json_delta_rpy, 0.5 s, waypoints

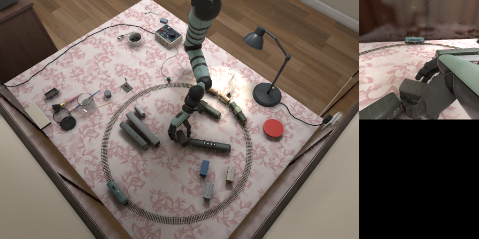R 354 -22 36, 54 26 -80, 54 -83 10, 56, tips 15 11 124, 24 82 126, 5 82 125, -14 82 122, -36 83 109. Base. Camera 861 57 1191, -46 -8 -88, -19 98 1

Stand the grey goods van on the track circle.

{"arm": {"position": {"x": -0.6, "y": -0.4, "z": 0.1}, "grip": 0.32, "thumb": {"thumb_x": 0.0, "thumb_y": 14.8, "thumb_z": 0.0}, "index": {"index_x": -1.3, "index_y": -13.4, "index_z": -0.5}, "middle": {"middle_x": 0.0, "middle_y": -13.8, "middle_z": 0.0}, "ring": {"ring_x": 1.3, "ring_y": -13.8, "ring_z": 0.0}, "little": {"little_x": 2.7, "little_y": -13.6, "little_z": 0.0}}, "base": {"forward": -0.1, "left": 0.1, "turn_left": 0.0}}
